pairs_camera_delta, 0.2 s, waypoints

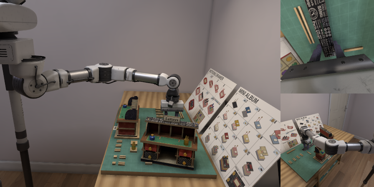R 159 154 1141, -3 96 29, -100 -3 0, 40. Base. Camera 506, 3 -96 -29

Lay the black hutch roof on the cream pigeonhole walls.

position x=+0 y=+0 z=+0 grip=-40
